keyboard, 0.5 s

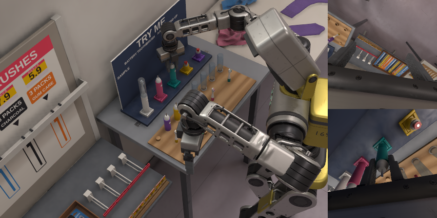R -73 1389 1366, 0 100 0, 91 0 42, 27. L 6 1038 683, 0 100 0, -27 0 -96, 110. Base. Camera 1514, -6 77 63, 100 8 0

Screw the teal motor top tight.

R> e55 x4
